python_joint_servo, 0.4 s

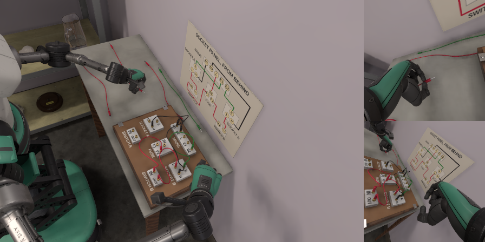R joints 114 83 -87 78 131 -67 -54, 565 -443 170, 22 21 -95, 68 67 31, 10, tips 18 29 106, 18 65 108, 6 44 74, -10 41 66, -22 39 59. L joints 78 23 -63 99 25 -109 85, 592 80 27, 5 2 -100, -84 -54 -6, 0, tips 18 -37 106, 20 -54 108, 6 -44 64, -10 -41 57, -21 -40 52. Torso joints 153. Base. Camera 312 -644 900, 35 46 -82, 87 -48 10
right.servo_j([1.984, 1.445, -1.513, 1.357, 2.289, -1.167, -0.943])
right.gripper.move(0.010)
right.move_thumb(0.018, 0.029, 0.106)
right.move_index(0.018, 0.065, 0.108)
right.move_middle(0.006, 0.044, 0.074)
right.move_ring(-0.010, 0.041, 0.066)
right.move_little(-0.022, 0.039, 0.059)
left.servo_j([1.354, 0.402, -1.107, 1.729, 0.431, -1.901, 1.489])
left.gripper.move(0.000)
left.move_thumb(0.018, -0.037, 0.106)
left.move_index(0.020, -0.054, 0.108)
left.move_middle(0.006, -0.044, 0.064)
left.move_ring(-0.010, -0.041, 0.057)
left.move_little(-0.021, -0.040, 0.052)
torso.move(0.153)
base.move(0.000, 0.000, 0.000)

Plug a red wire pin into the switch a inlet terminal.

right.gripper.move(0.007)
right.move_thumb(0.017, 0.032, 0.106)
right.move_index(0.018, 0.061, 0.108)
right.move_middle(0.007, 0.044, 0.075)
right.move_ring(-0.010, 0.041, 0.065)
right.move_little(-0.021, 0.039, 0.060)
left.servo_j([1.470, 0.310, -1.200, 1.751, 0.425, -1.973, 1.292])
left.move_thumb(0.019, -0.043, 0.103)
left.move_index(0.020, -0.048, 0.105)
left.move_middle(0.006, -0.045, 0.062)
left.move_little(-0.021, -0.041, 0.051)
